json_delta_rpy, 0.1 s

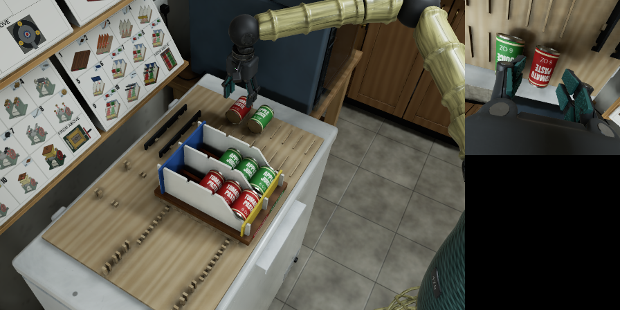R 690 -577 956, 0 -1 -100, 92 -39 0, 67. Camera 600 485 1884, 6 -66 -75, -99 -14 4

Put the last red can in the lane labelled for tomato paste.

{"arm": {"position": {"x": 0.2, "y": -0.3, "z": -13.1}}}
